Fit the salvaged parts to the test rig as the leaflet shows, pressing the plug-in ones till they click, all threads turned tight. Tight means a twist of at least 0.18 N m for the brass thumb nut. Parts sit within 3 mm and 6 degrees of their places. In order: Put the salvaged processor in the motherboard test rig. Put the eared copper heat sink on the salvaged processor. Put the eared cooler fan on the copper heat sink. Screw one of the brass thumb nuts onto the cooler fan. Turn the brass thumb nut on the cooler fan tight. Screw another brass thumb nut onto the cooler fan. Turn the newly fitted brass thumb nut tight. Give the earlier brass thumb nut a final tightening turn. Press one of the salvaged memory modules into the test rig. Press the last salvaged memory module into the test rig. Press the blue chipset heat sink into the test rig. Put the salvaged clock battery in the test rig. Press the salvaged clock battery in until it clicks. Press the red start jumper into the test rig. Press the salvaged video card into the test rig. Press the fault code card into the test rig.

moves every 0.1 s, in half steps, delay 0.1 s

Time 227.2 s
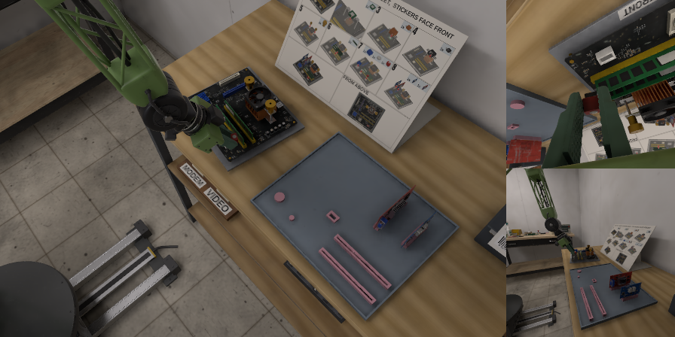C557 R472701397548585522464496593018e407537372

R475524517499478491500
R491526508500490496500
R498520504500496500500
R500512500
hold
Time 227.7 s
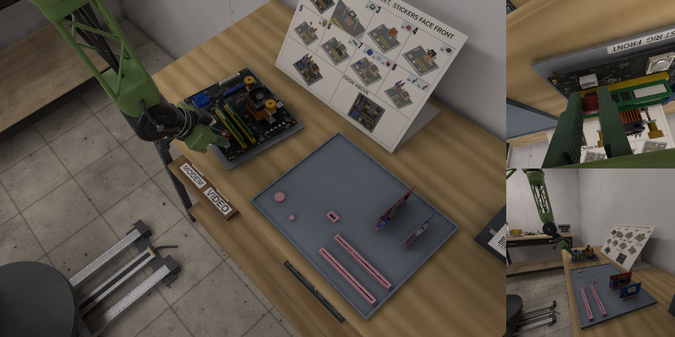C557 R466706402548582530446500584018e410542374

hold
hold
R500502500
R499508498
R499510498498500501500
R500510500
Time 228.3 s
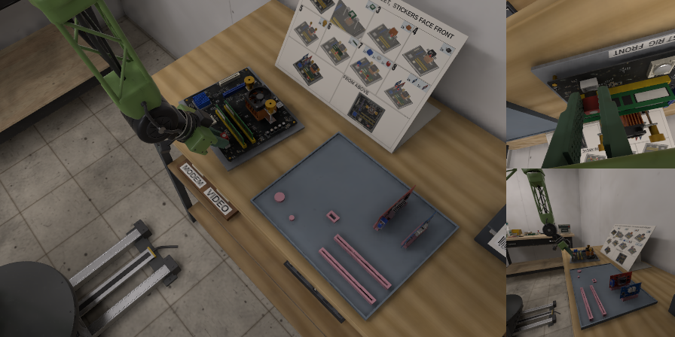C557 R466707401548582530446500584018e411543374

R500510500
R500512500
R500514500
R497516499
R499514498
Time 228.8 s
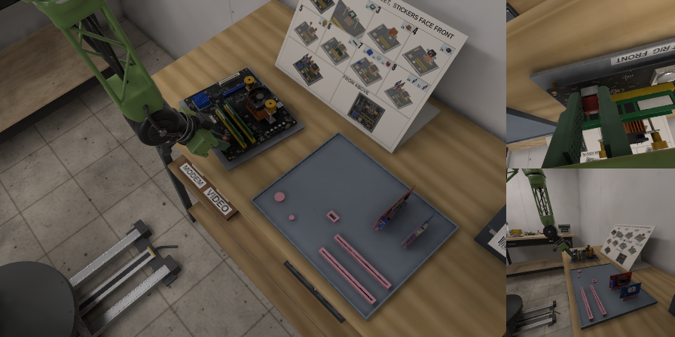C557 R466710402548582530446500584018e412545375

R499514498
hold
R499510498
R499506498
R499502498
R499496498
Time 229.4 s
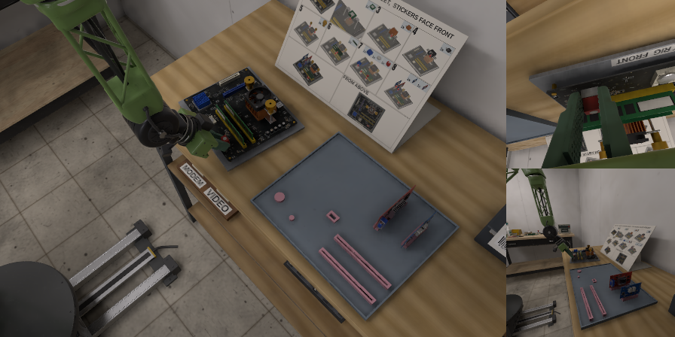C557 R466710402548582531446500584018e412545375

hold
R499494498
hold
hold
R500500500500500500500
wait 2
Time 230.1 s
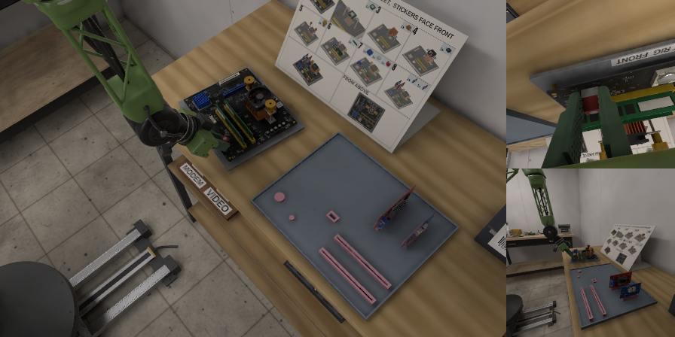C557 R466710402548582530446500584018e412545375

hold
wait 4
R500500500500500500510
R500500500500500500507
hold
hold
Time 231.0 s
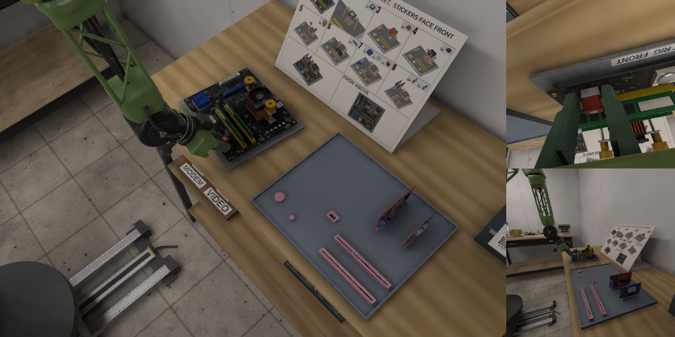C557 R466710402548582530446500584026e412545375

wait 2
R500488500
R499474498499500503500
R506452494
R517438490500500500500
R542442480502500496500
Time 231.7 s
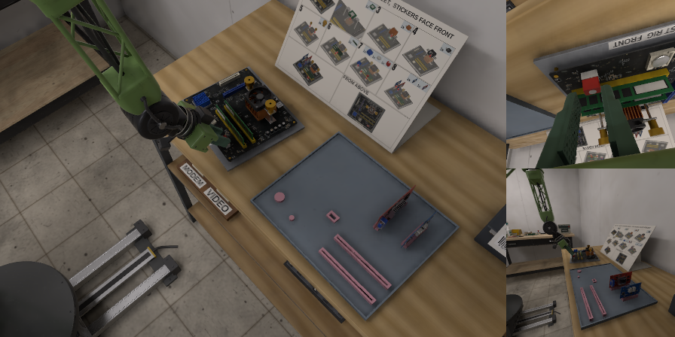C557 R468700400547583530446500584026e407537372

R568454469506498494500
R589474459508496493500
R602484453508496490500
R608492450509496488500
R609496449509494488500
